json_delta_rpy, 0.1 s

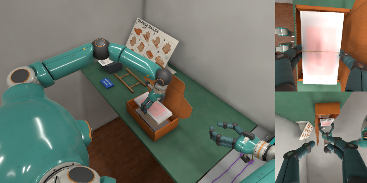R 587 -297 240, -1 94 -34, -100 -1 0, 32, tips 0 -25 146, 12 24 147, -12 24 147. L 537 17 109, 1 20 -98, 100 0 1, 90, tips 0 54 146, 12 -53 147, -12 -53 147. Base. Camera 84 -444 840, 43 57 -70, 81 -59 2

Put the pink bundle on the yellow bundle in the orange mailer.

{"left": {"position": {"x": 0.5, "y": -1.0, "z": -7.7}, "grip": 0.59}}
